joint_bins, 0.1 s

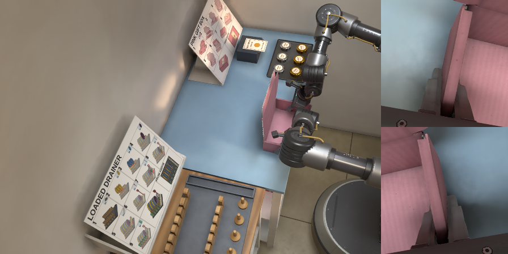R joints 95 26 -119 118 -65 -34 1, 514 -196 867, 43 -2 -90, -3 -100 1, 9. L joints 96 1 -119 105 -65 -26 11, 520 44 865, 42 -1 -91, -3 -100 -1, 9. Torso joints 737. Base. Camera 440 917 2382, 27 -49 -83, -94 -30 -13

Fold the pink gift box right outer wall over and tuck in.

128 128 128 129 128 127 129 20 129 128 129 129 126 128 130 20 128 128 128 128
